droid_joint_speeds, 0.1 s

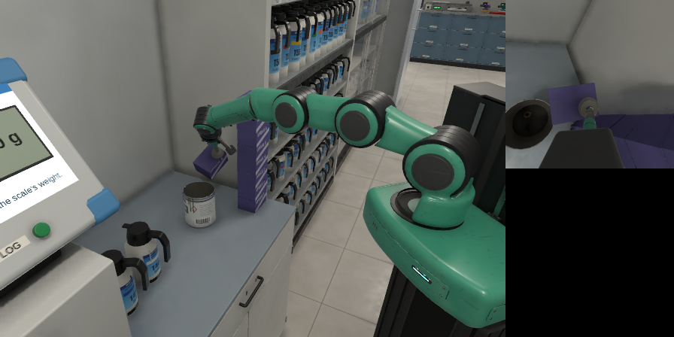R joints 58 75 10 31 -49 46 28, 318 -687 230, -24 -64 -73, -75 -35 56, 0. Torso joints 802. Camera 563 440 816, -28 -82 -49, -95 31 1

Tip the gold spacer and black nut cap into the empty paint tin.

[0.00, 0.00, 0.00, 0.00, 0.00, 0.00, 0.00, 1.00, 0.000]
